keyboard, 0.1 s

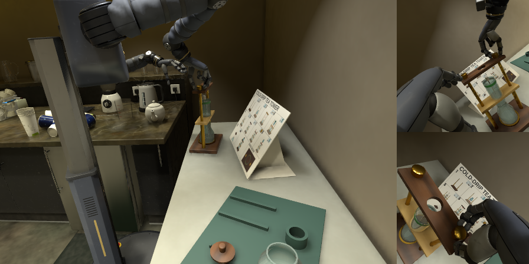R -9 204 1056, 0 100 0, 98 0 22, 27, tips 13 26 123, 24 69 124, 5 67 124, -10 42 56, -22 42 51. L -139 192 1297, 39 83 -40, -74 54 39, 96, tips 15 12 123, 21 -106 124, 4 -106 125, -13 -107 122, -28 -104 102. Camera 1383, -3 37 93, 100 7 0

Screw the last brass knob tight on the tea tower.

R> d1 r2 w1 q6 z3 thumb 1 -1 1 index 0 0 1 ring 0 -1 5 little 1 -2 4
